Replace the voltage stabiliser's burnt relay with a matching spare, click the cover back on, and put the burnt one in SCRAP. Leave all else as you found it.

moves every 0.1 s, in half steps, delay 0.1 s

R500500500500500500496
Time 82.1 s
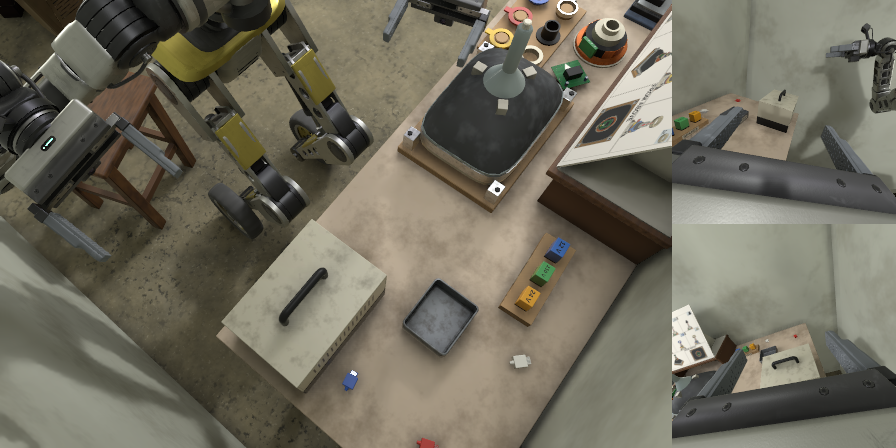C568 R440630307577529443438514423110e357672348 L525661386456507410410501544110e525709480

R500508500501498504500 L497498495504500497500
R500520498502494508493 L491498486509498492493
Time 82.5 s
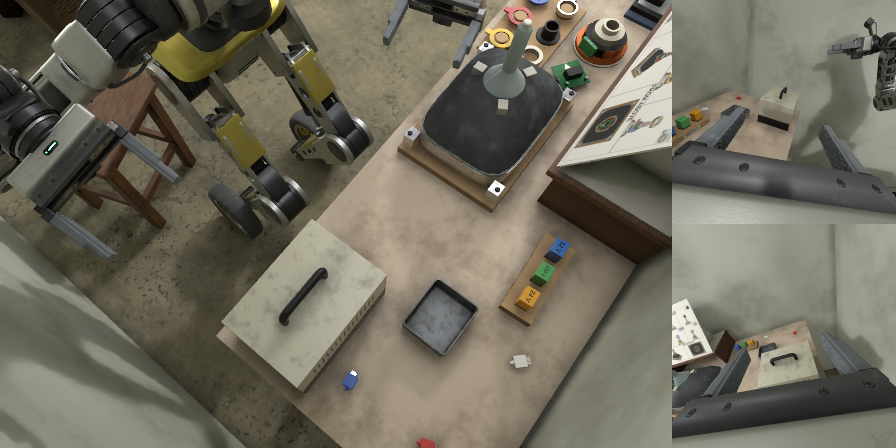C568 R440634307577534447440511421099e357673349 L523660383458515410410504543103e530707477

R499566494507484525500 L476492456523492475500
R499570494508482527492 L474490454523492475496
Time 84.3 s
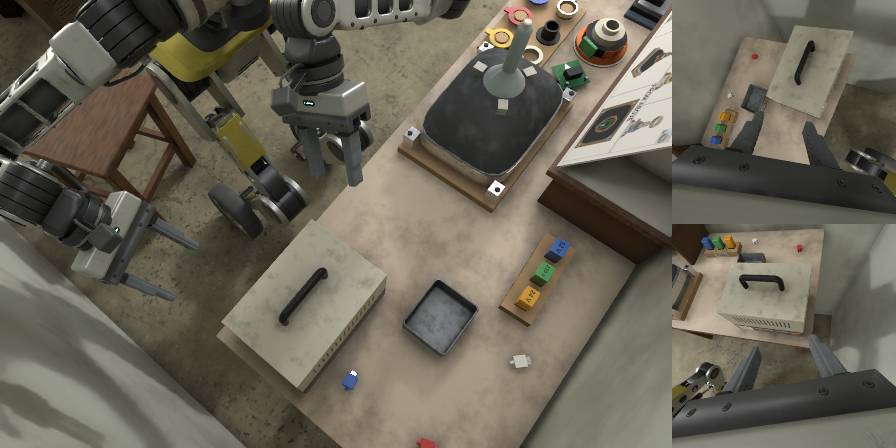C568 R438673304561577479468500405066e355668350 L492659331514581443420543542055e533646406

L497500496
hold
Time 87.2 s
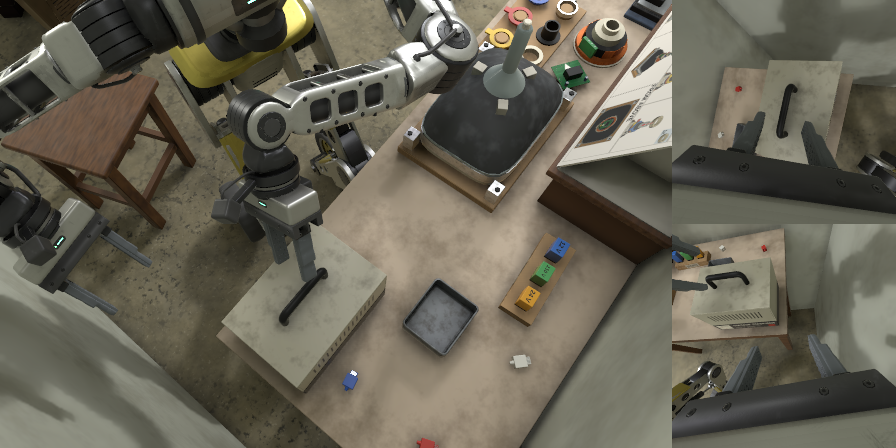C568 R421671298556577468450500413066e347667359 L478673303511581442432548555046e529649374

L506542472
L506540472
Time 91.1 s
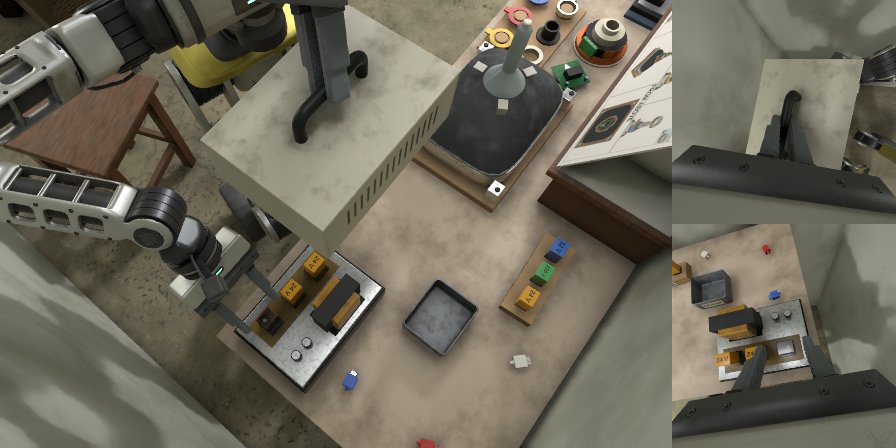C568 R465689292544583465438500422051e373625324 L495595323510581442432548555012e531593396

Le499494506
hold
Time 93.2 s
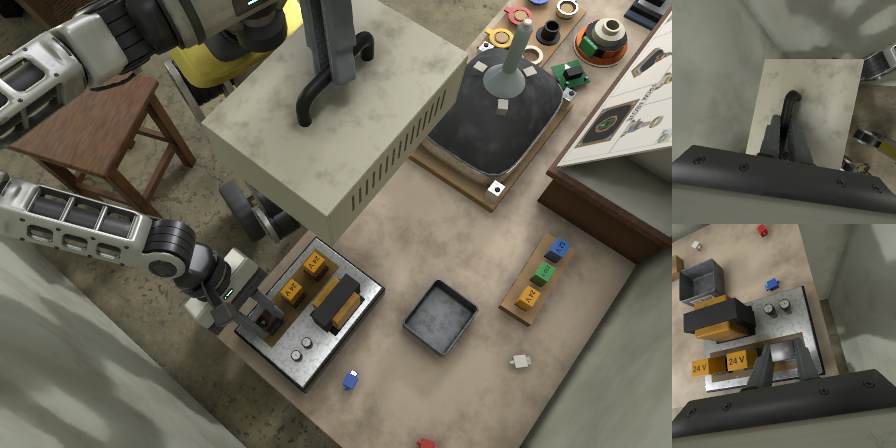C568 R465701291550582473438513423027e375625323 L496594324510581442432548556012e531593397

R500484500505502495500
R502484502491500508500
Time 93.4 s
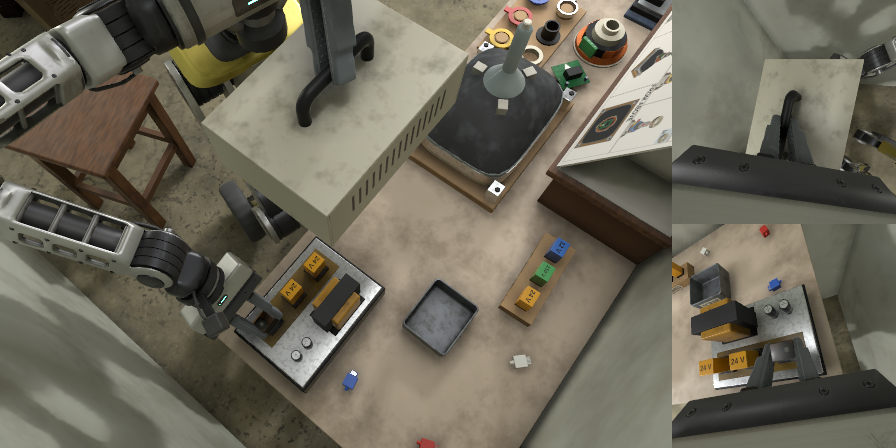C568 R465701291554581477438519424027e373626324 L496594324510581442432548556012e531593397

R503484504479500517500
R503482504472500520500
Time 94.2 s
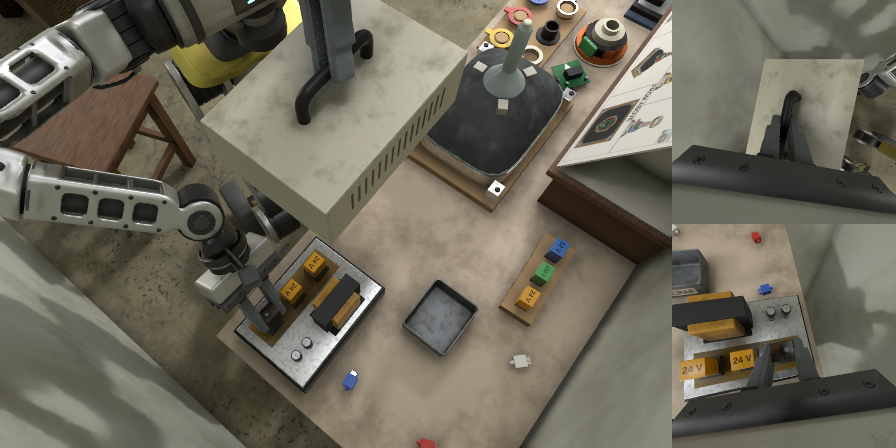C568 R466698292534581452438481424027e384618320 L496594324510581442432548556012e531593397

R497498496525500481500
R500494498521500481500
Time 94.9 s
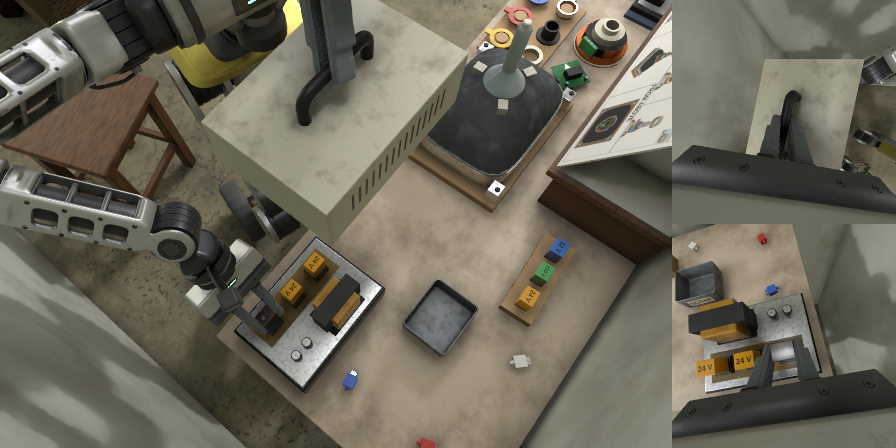C568 R466697291544582464437500422027e377621323 L496594324510581442432548556012e531593397

Re506486501
Re513474503
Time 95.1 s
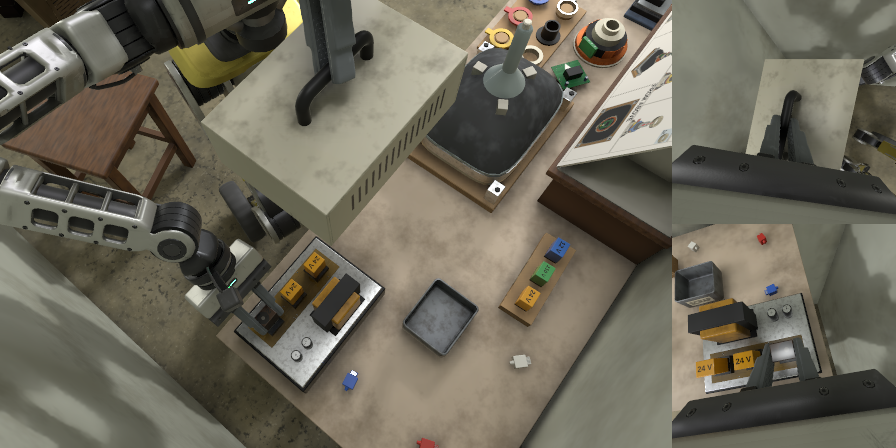C568 R466697291544582464437500422027e377621323 L496594324510581442432548556012e531593397

Re515472503
R500484500
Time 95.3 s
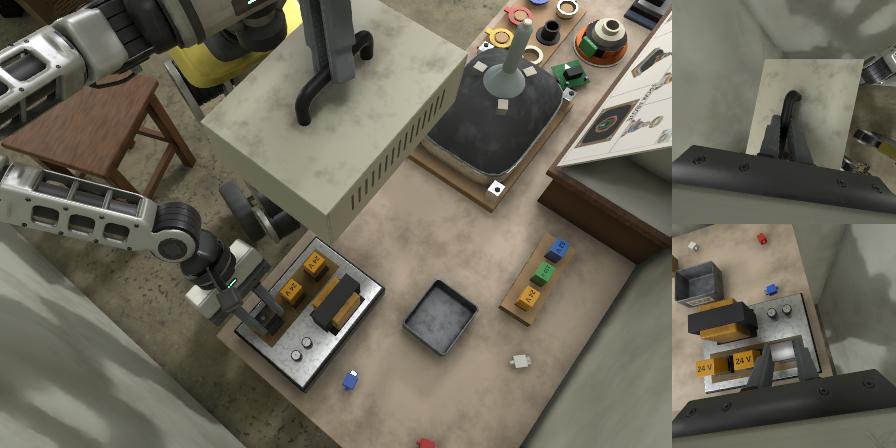C568 R466697291544582464437500422027e380617323 L496594324510581442432548556012e531593397

R498460500
R478442505
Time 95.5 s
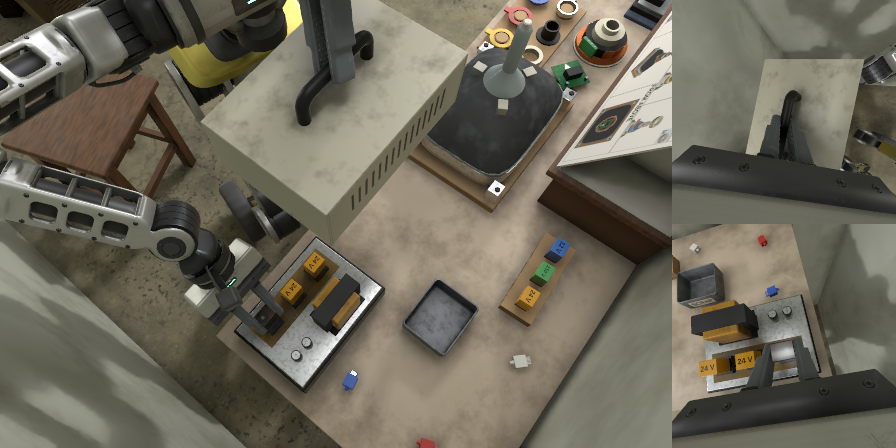C568 R466695291544582464437500423027e380616324 L496594324510581442432548556012e531593397

R451430510500502502500e428508546
R434434516
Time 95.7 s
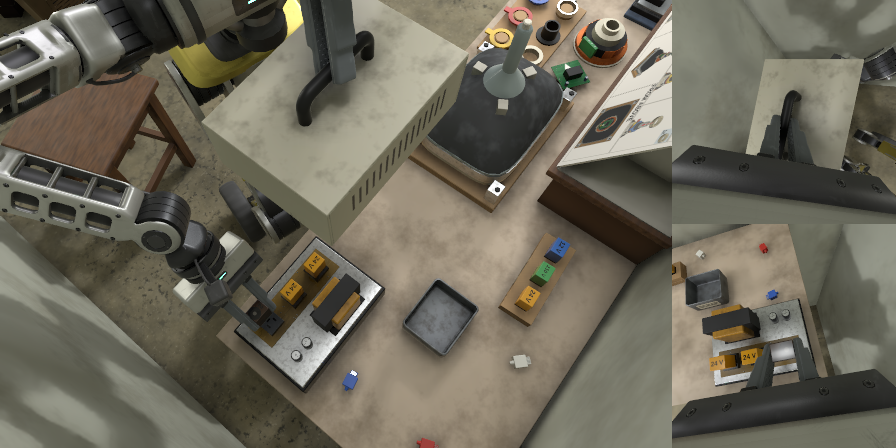C568 R461686292543582464436499423027e371615329 L496594324510581442432548556012e531593397

R426448518502504502500
R428460517
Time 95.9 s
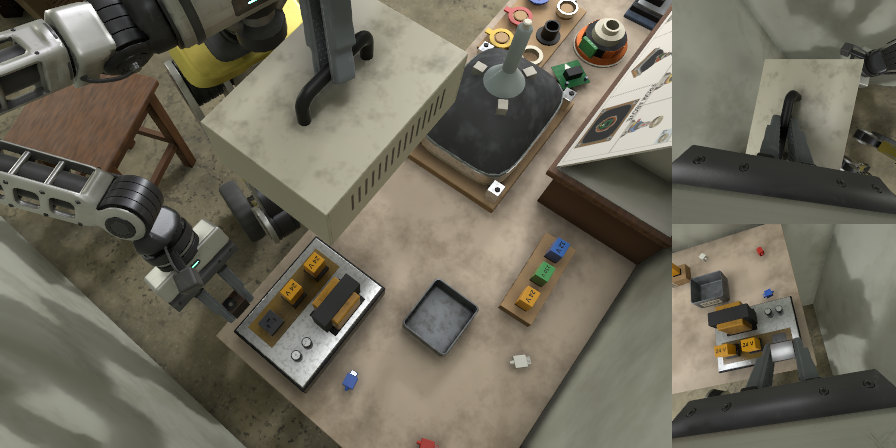C568 R453680294543583463435500424027e361622335 L496594324510581442432548556012e530593397

R440468517
R452474514e477660509 Le500500498
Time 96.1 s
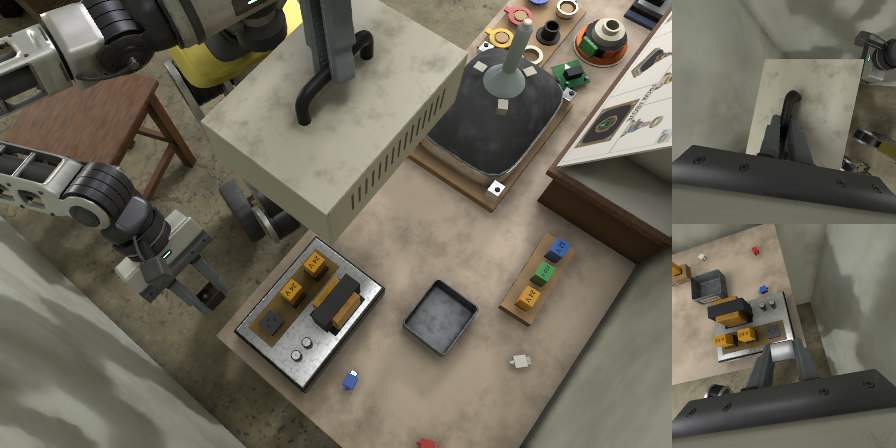C568 R447677295543583464435500424027e357629338 L496594324510581442432548556012e531593397

R453478512501502504500e499642506
R451484510500504502500e509610512
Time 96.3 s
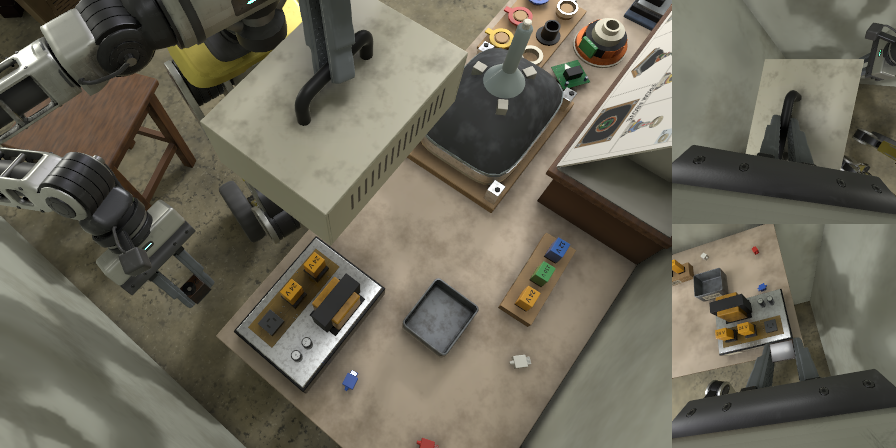C568 R442674297542583464435500424027e355653339 L496594324510581442432548556012e531593396

R458492505497502496500e512600520
R474514495492502493500
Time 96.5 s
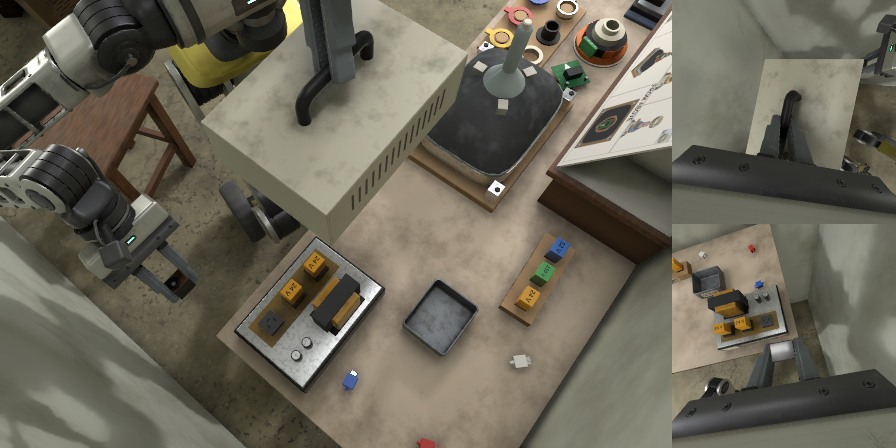C568 R437672298543582463435500424027e356664341 L496594324510581442432548556012e531593396

R519542484489502488500e517572521
R561556477487500486500e519540502
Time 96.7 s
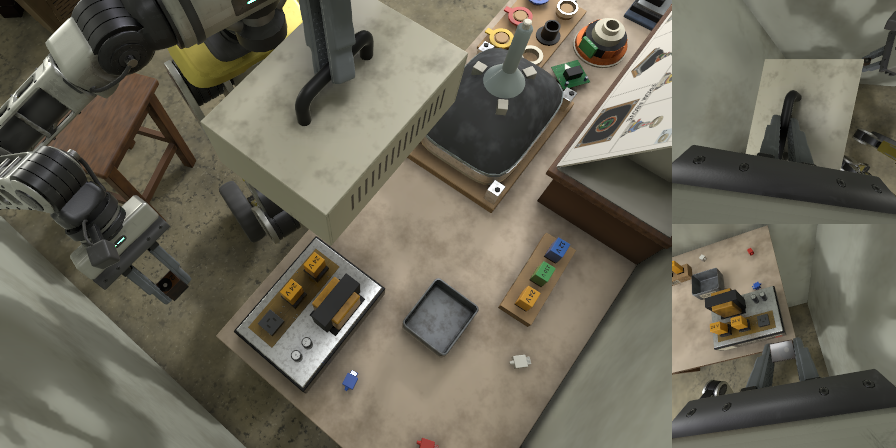C568 R437675297545580460434500424027e357669343 L496594324510581442432548556012e531593396

R582546481492498491500e522502471
R585530488e540498449
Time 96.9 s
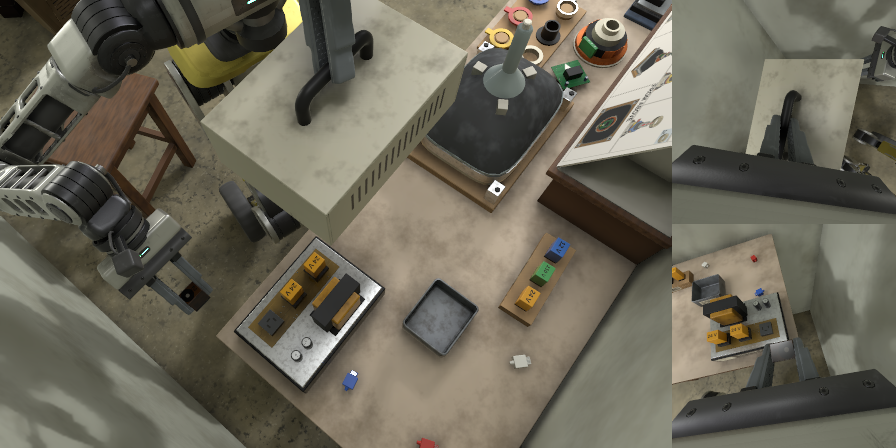C568 R447682294550576458435500424027e360673341 L496594324510581442432548556012e530593396

R587514494e567516441
R589506498500500500500e590534442
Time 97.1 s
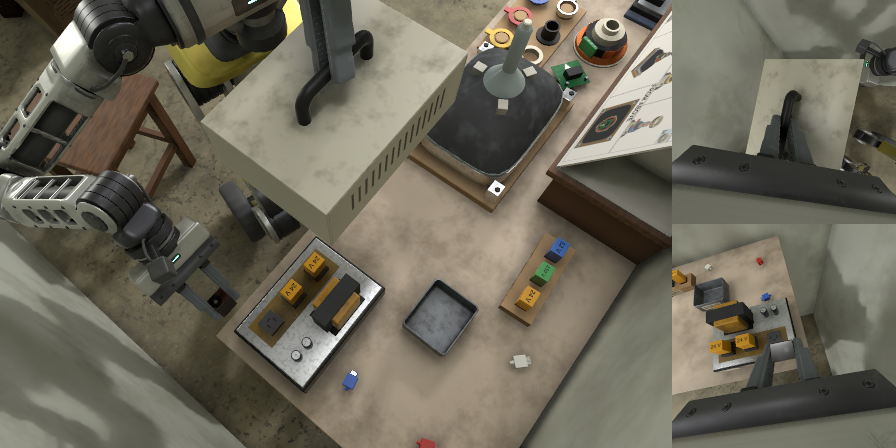C568 R456684294550576458435500424027e367674334 L496594324510581442432548556012e531593396

R594502501502500502500
R600500501503500504500
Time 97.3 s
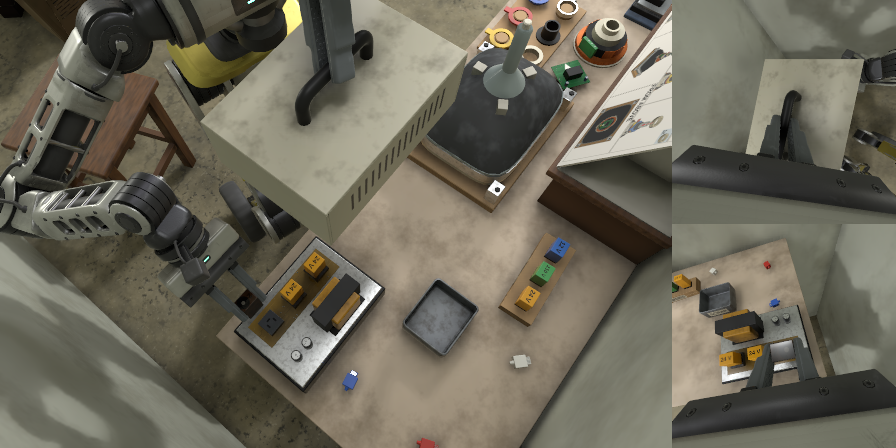C568 R464684293549576458435500424027e372677331 L496594324510581442432548556012e531593396

R607498502503498504500
R609498504503498504500
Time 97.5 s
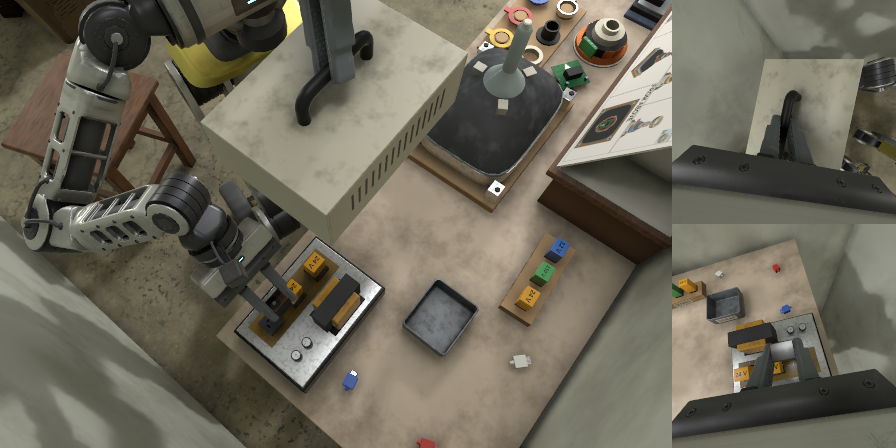C568 R478684293548578459436500423027e392681323 L496594324510581442432548556012e531593396

R607502504
R607504502502500502500
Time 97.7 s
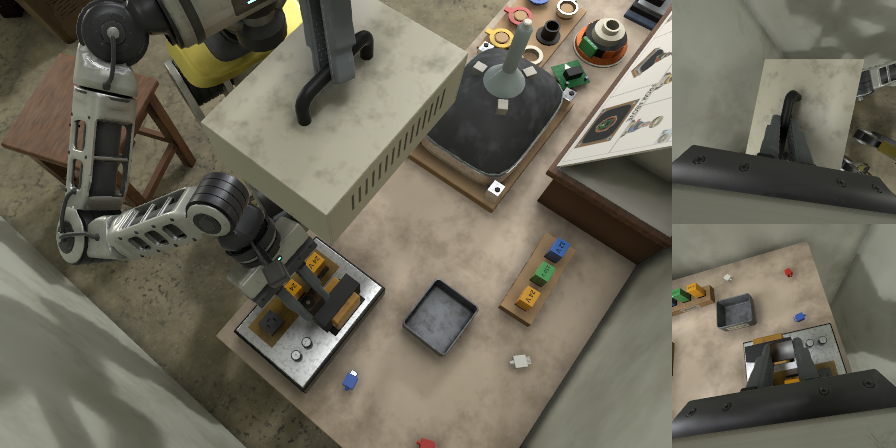C568 R490684294547579460436500423027e404681320 L496594324510581442432548556012e531593396

R607508502503500504500
R605514503503500504500
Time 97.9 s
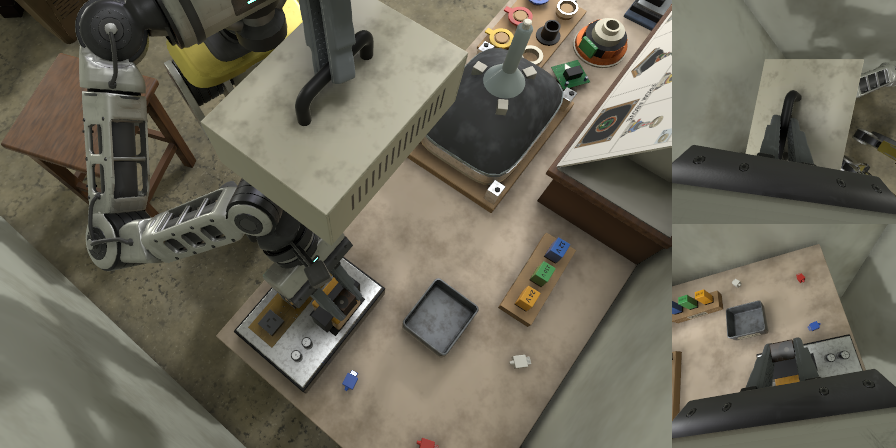C568 R502685294546580461436499423027e416681319 L496594324510581442432548556012e531593396

R604522501502498502500
R602530501502498502500
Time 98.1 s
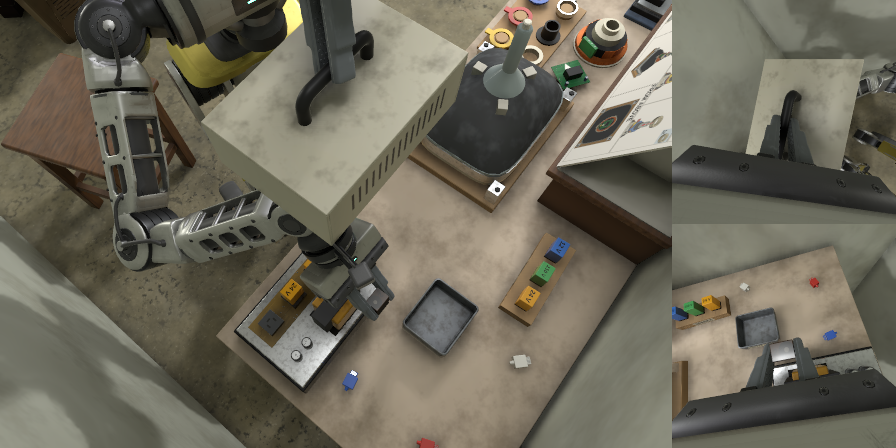C568 R510687294545581462436499423027e421680319 L496594324510581442432548556012e531593396

R598538502502500502500
R592546501502500502500
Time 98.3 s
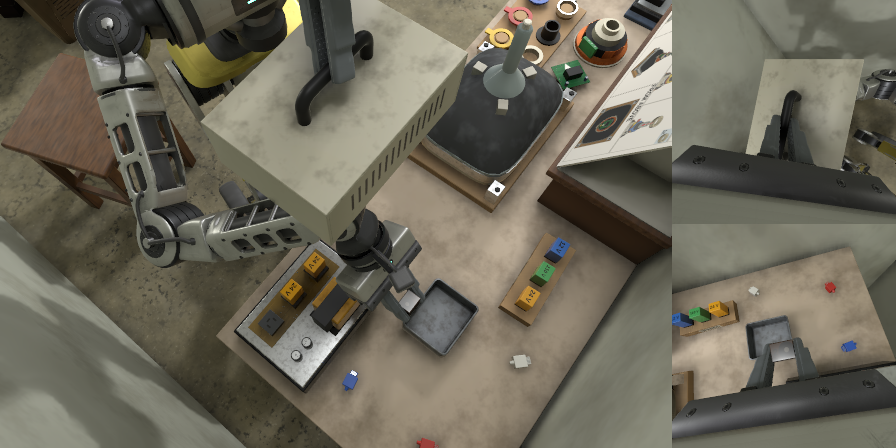C568 R521690294544582463437499422027e431679320 L496594324510581442432548556012e531593396

R571550499502500502500
R536552498
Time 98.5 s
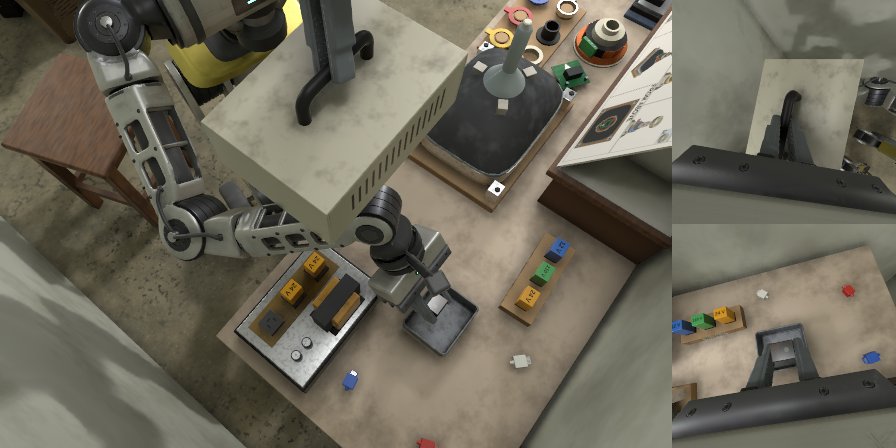C568 R532696294543583464437499422027e442677324 L496594324510581442432548556012e531593396

R510540498
R500522498
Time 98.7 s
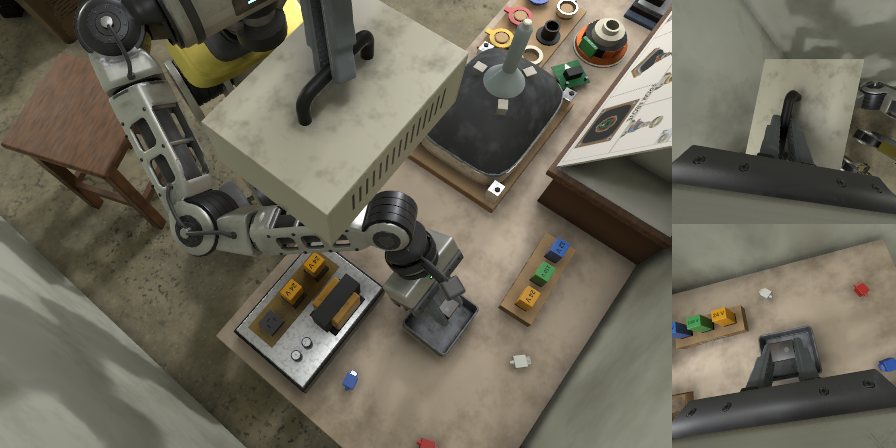C568 R534701294543582464437499422027e443679325 L496594324510581442432548556012e531593396

R498508498
hold
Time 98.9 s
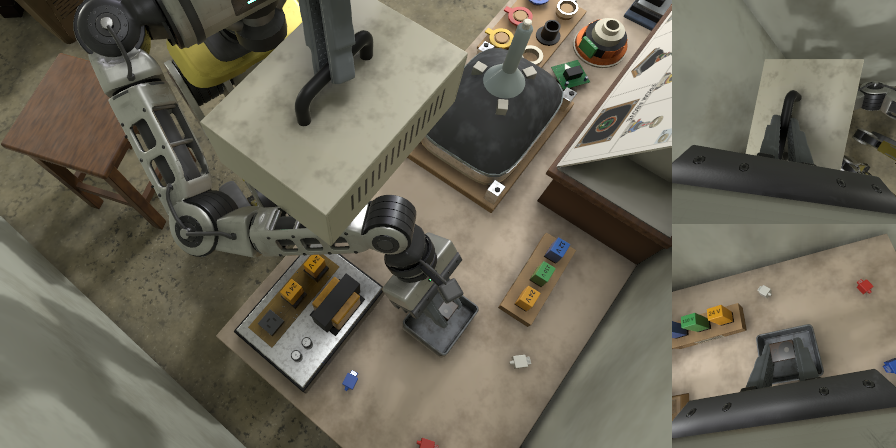C568 R534702294544582464437499422027e442679325 L496594324510581442432548556012e531593396

hold
R498516502
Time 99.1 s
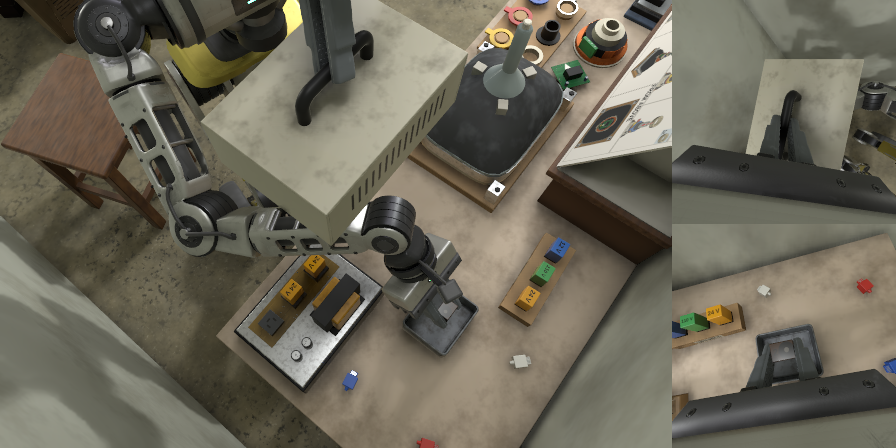C568 R534702294544582464437499422027e442679325 L496594324510581442432548556012e531593396

R496534503
R496542503502500498500
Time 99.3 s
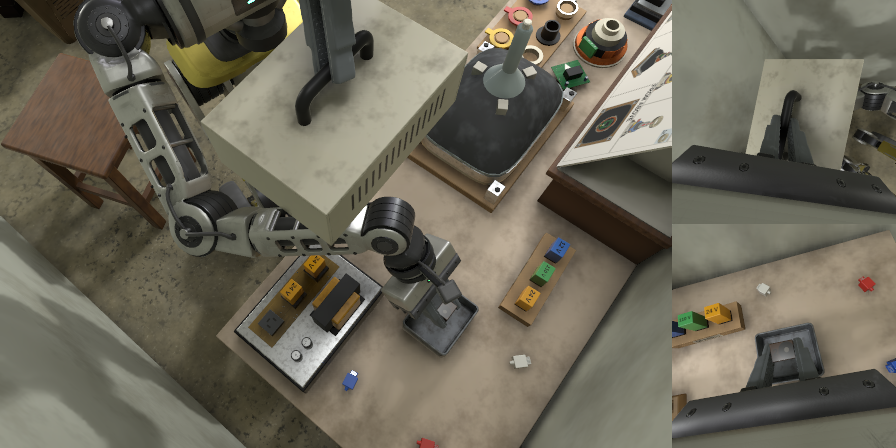C568 R533705294544582464437499422027e441681325 L496594324510581442432548556012e531593396

R496538501
R496532501
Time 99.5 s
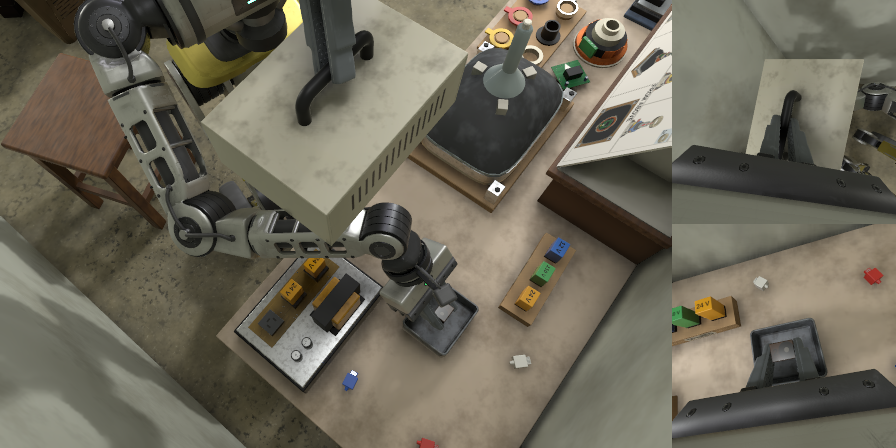C568 R533710294544582464437501422027e440683326 L496594324510581442432548556012e531593396

R498526502500498500513
R500514502
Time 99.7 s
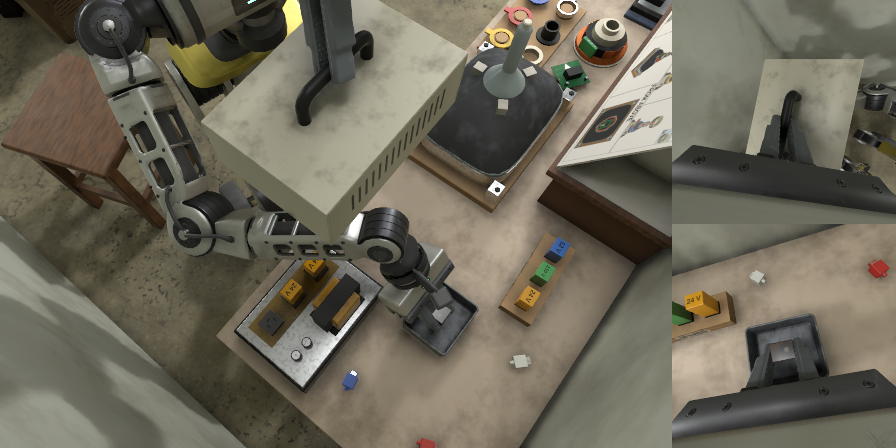C568 R533713295545582465437501422027e439684327 L496594324510581442432548556012e531593396

R500504500500500500500
hold
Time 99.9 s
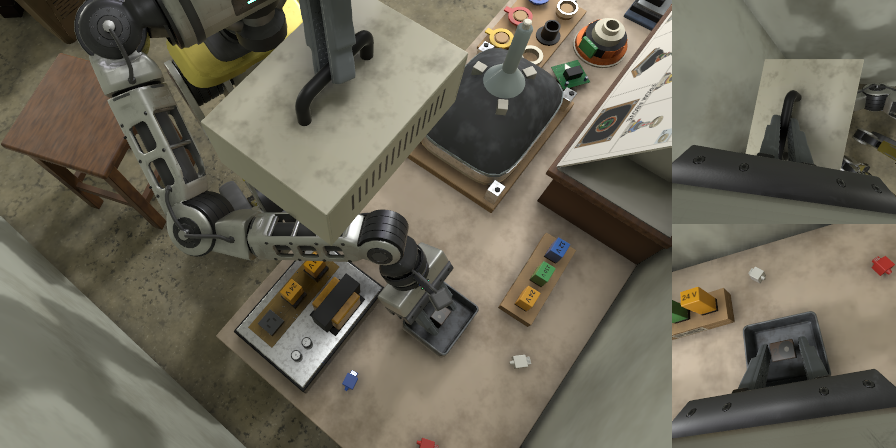C568 R533713295545582465437501422040e439684327 L496594324510581442432548556012e531593396

hold
R500500502
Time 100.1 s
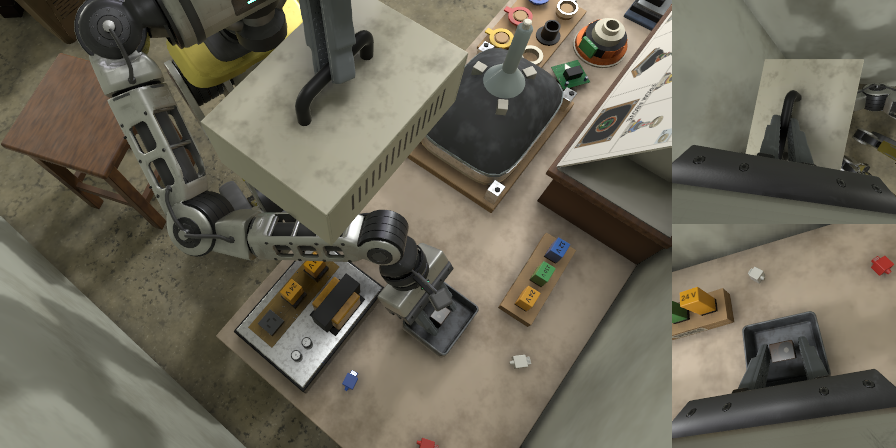C568 R533713294545582465437501422040e439684327 L496594324510581442432548556012e531593396

hold
hold
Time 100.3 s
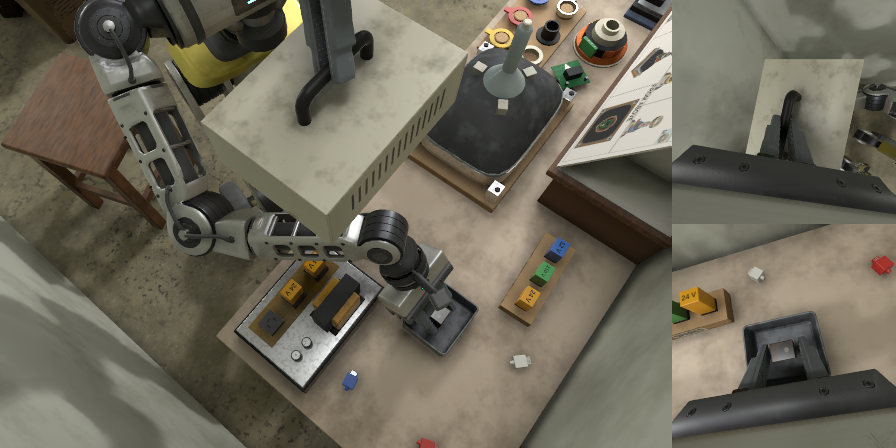C568 R533713295545582465437501422040e439684327 L496594324510581442432548556012e531593396

hold
hold
R500480500
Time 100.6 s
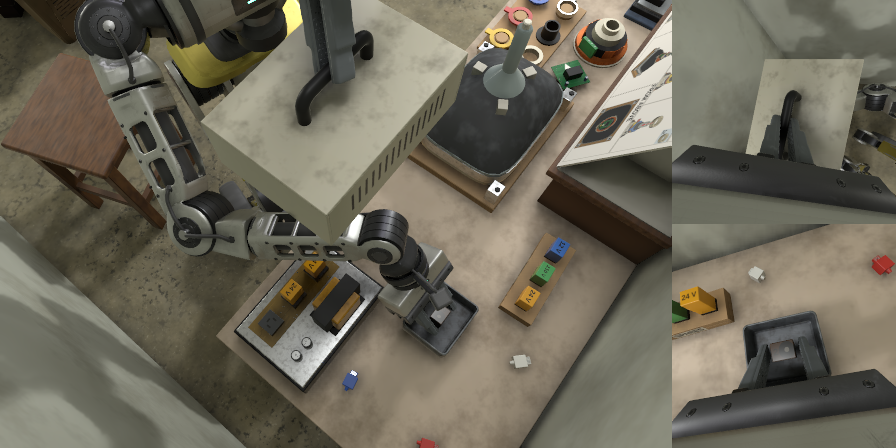C568 R533713295545582465437501422040e439684327 L496594324510581442432548556012e531593396

R502460500
R513436501
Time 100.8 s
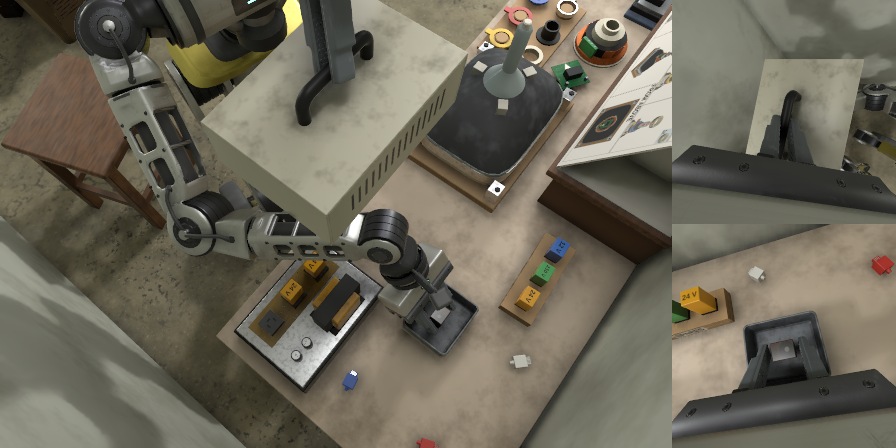C568 R533710295545582465437501422040e440683326 L496594324510581442432548556012e531593396

R528428504498500498500
R555446511497498496500
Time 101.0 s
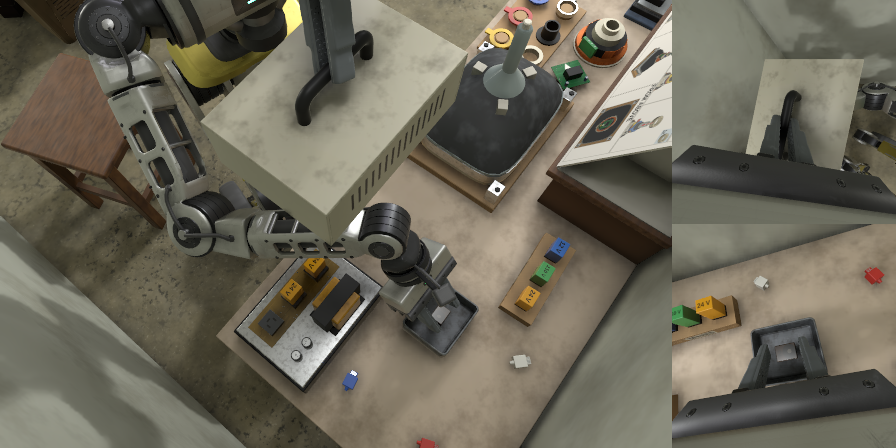C568 R535703295545582465437501422040e443679325 L496594324510581442432548556012e531593396

R581474516497496495500e561456510
R596488519494496493500e567452519
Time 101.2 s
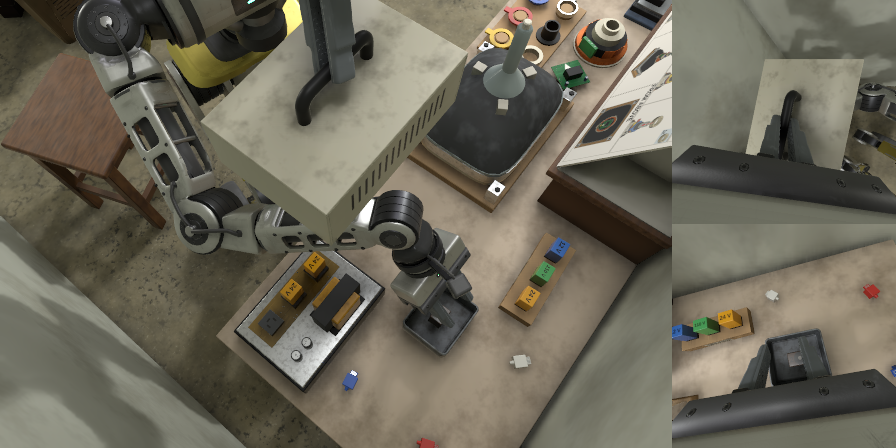C568 R542699296546581464438501421040e450674326 L495594324510581442432548556012e531593396

R597490516492496491497e569448526
R596494519494496491497e571452538
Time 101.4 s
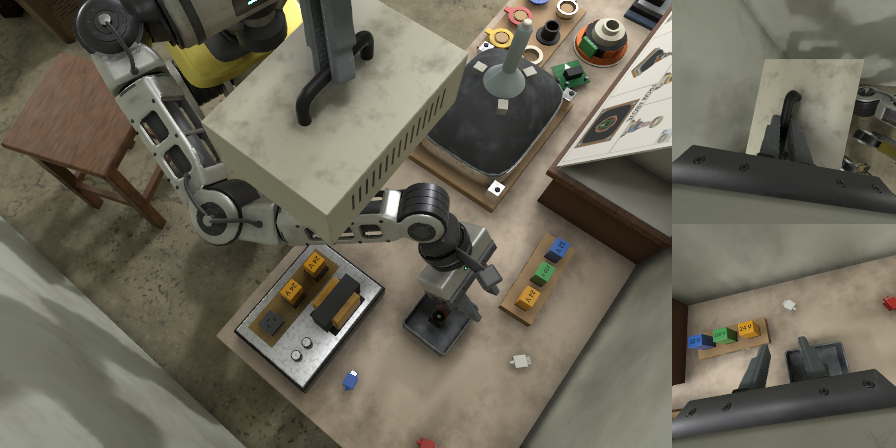C568 R552698298549579463439501421040e458669329 L496594324510581442432548556012e531593396

R587500516494496493500e568450543
R560514512e546462533
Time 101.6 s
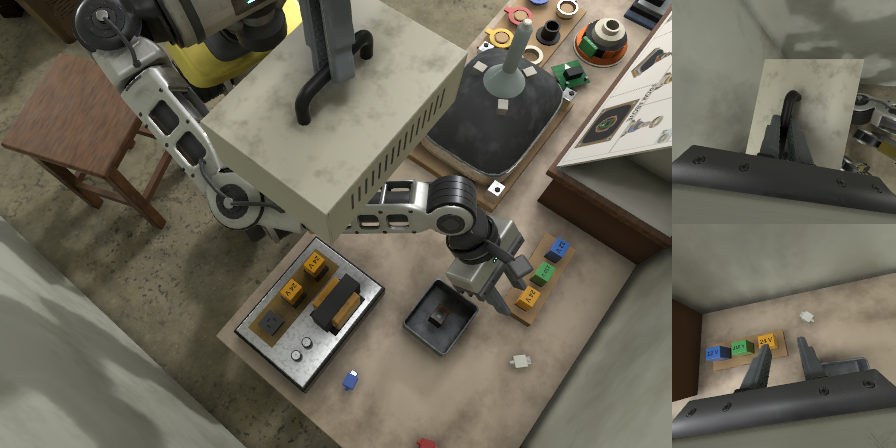C568 R562697300552577462441501420037e465663334 L496594324510581442432548556012e531593396

R528524504497498496500e520484516
R508520498e503500505
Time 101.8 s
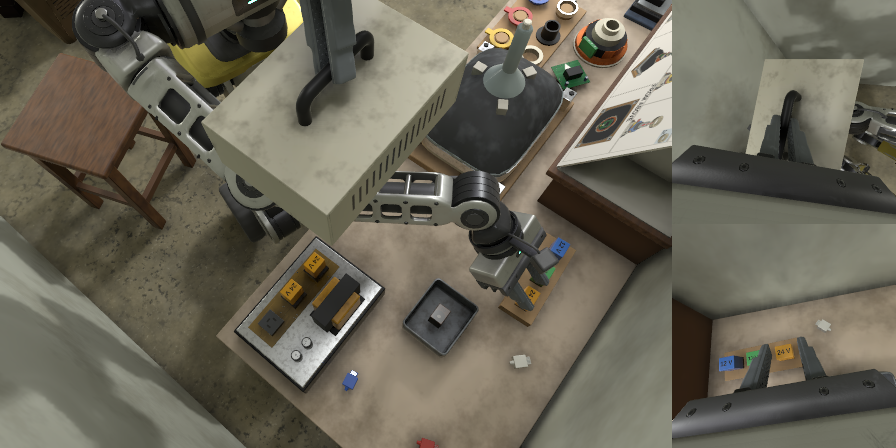C568 R568699301553576462441500419037e468661336 L496594324510581442432548556012e530593396

R502508500
hold
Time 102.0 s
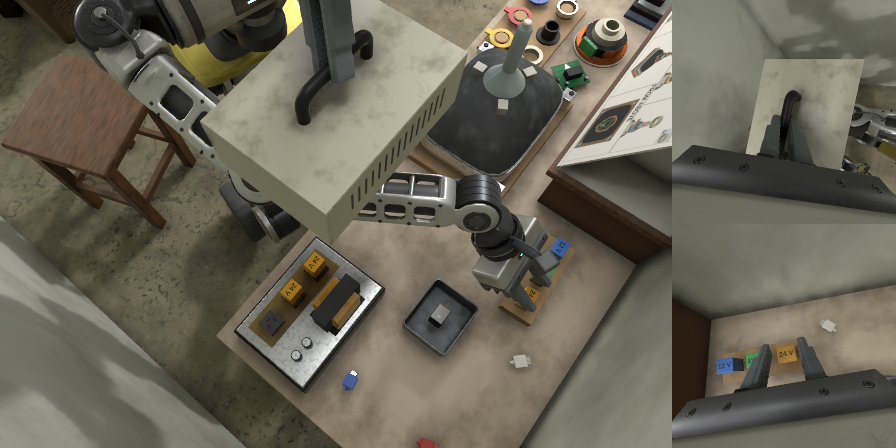C568 R568700301553575462441500419037e468661336 L495594324510581442432548556012e531593396

hold
R498512498500502500500
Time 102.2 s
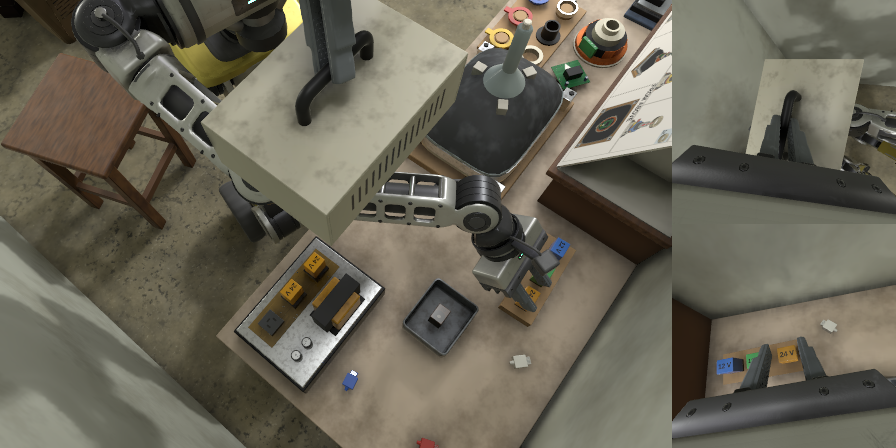C568 R568701301554575462442500419037e468661336 L496594324510581442432548556012e531593396

R498524498
R498534500
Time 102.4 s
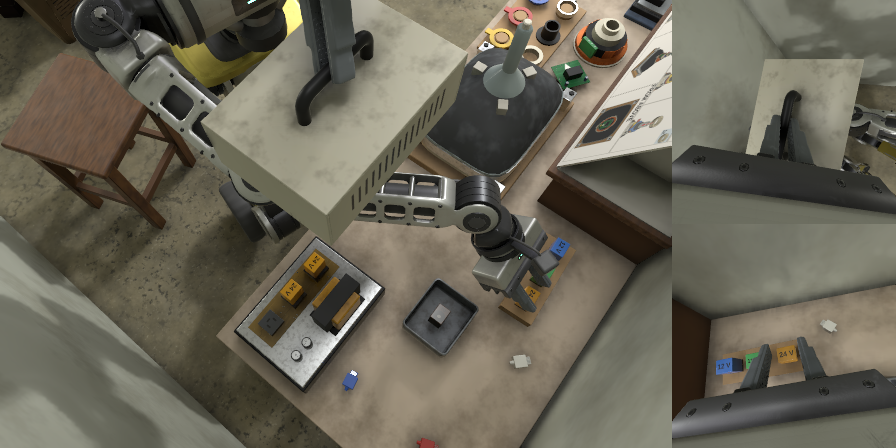C568 R568702301553575461441500419037e468662337 L496594324510581442432548556012e531593396

R500534500
R500530500
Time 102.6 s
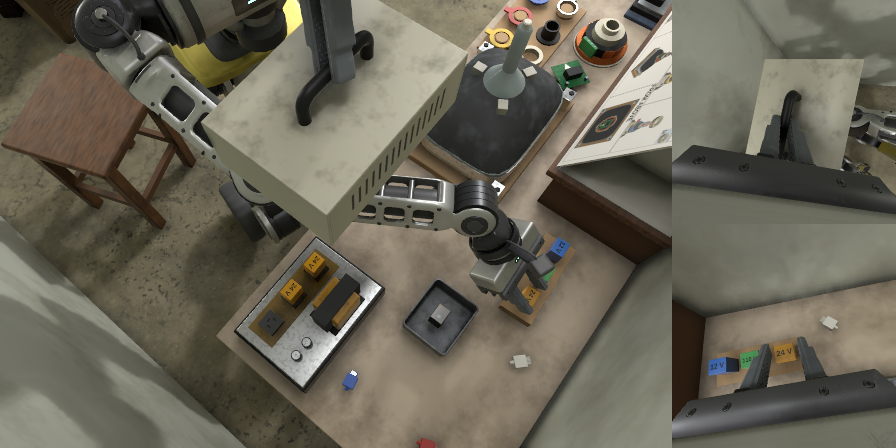C568 R568705301553575461441500419037e468663337 L496594324510581442432548556012e531593396

R500526500
R500516500
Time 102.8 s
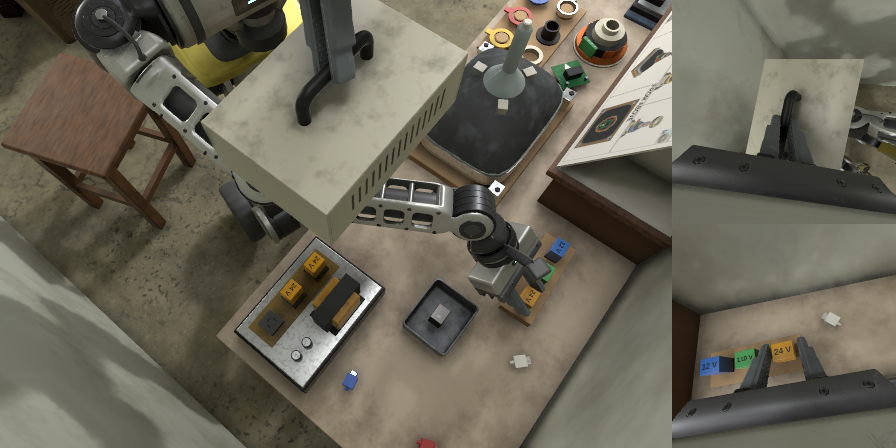C568 R568709301553575461441500419037e468665338 L496594324510581442432548556012e531593396

hold
hold
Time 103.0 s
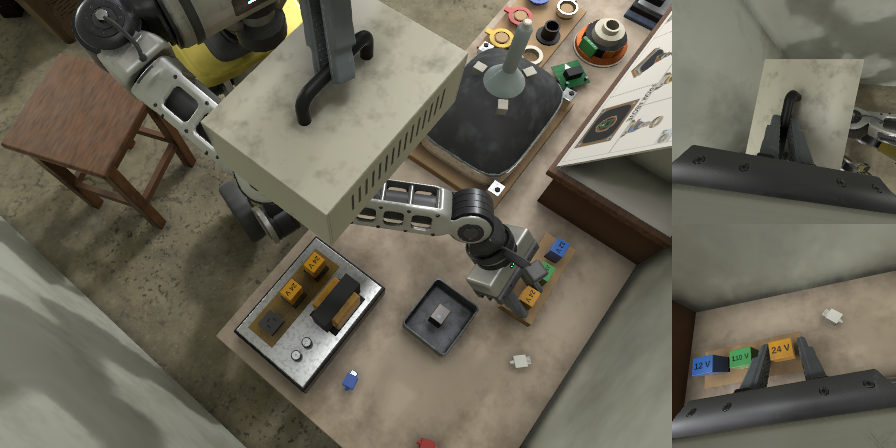C568 R568711301553575461441500419037e469665338 L496594324510581442432548556012e531593396

R500500502500500500463
hold
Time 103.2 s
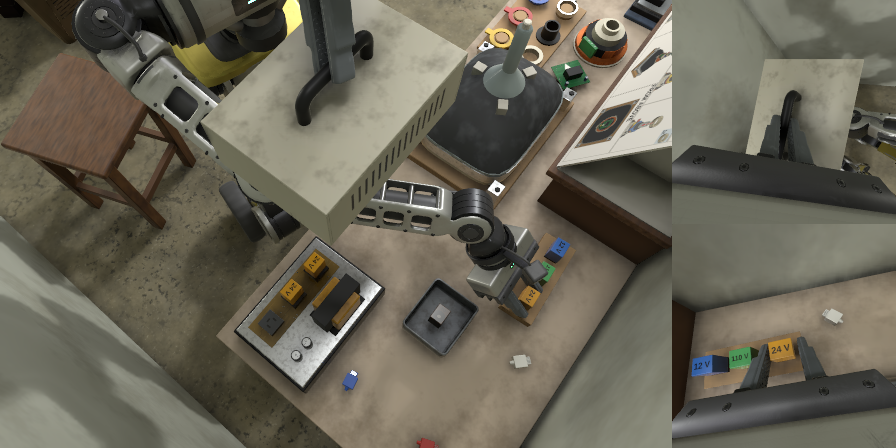C568 R568711301553575461441500419028e469665338 L496594324510581442432548556012e531593396

hold
hold
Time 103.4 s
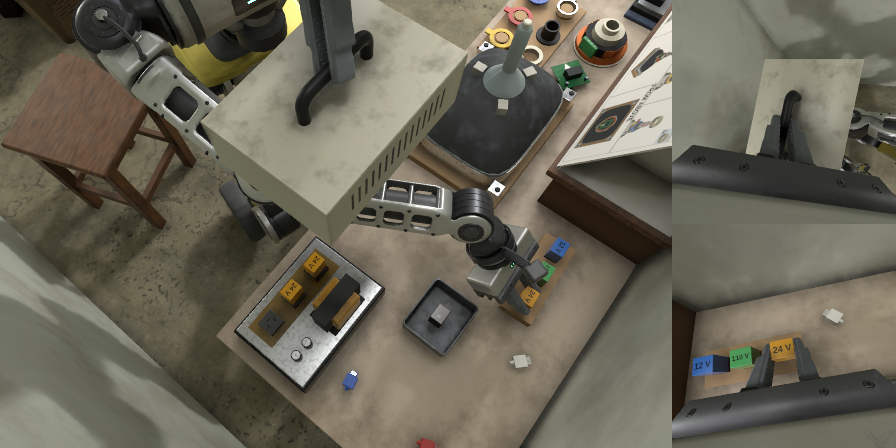C568 R568711301553575461441500419027e469665338 L496594324510581442432548556012e531593396

R500496500
R500478500
R496454499
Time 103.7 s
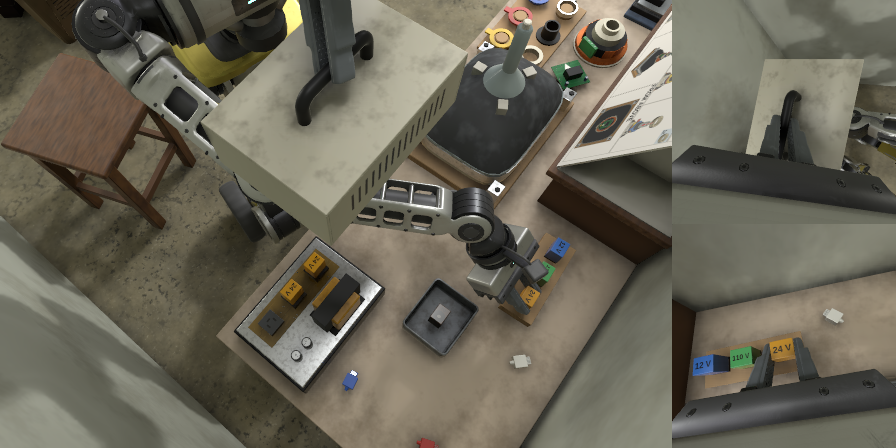C568 R568710301553575461441500419027e469665338 L496594324510581442432548556012e531593396

R481430498
R460422494
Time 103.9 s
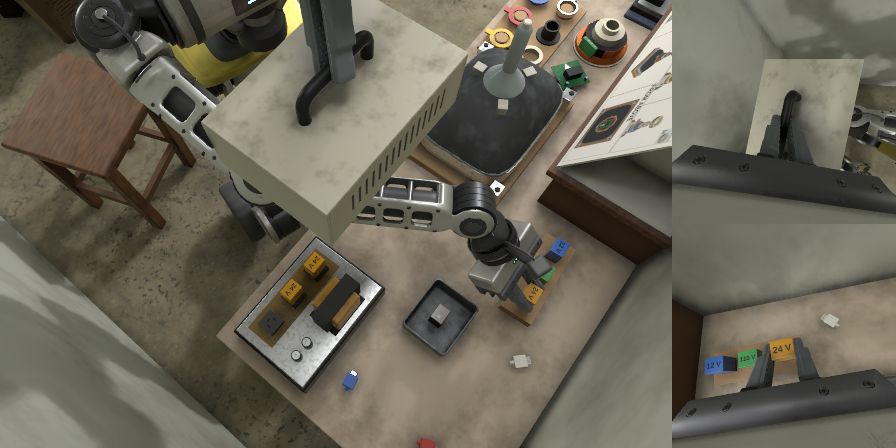C568 R566702301553575461441500419027e466663334 L496594324510581442432548556012e531593396

R431436492500502500500
R406462491
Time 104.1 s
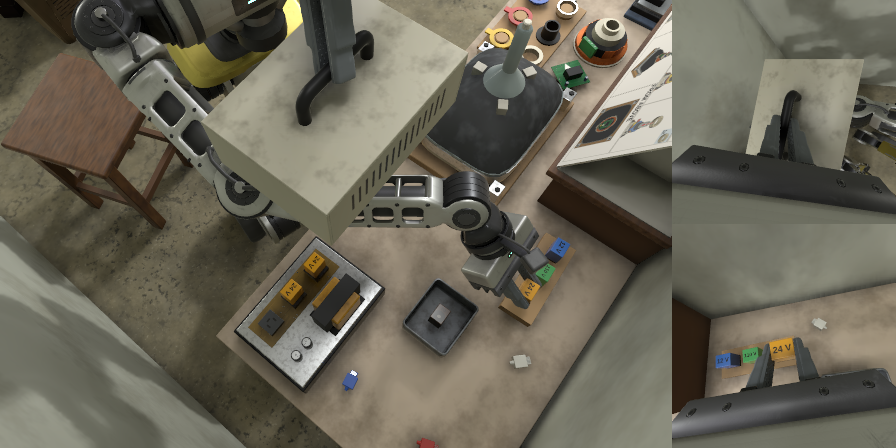C568 R560694300553575461440500420027e459662328 L496594324510581442432548556012e531593396

R396478489
R393482488502502502500
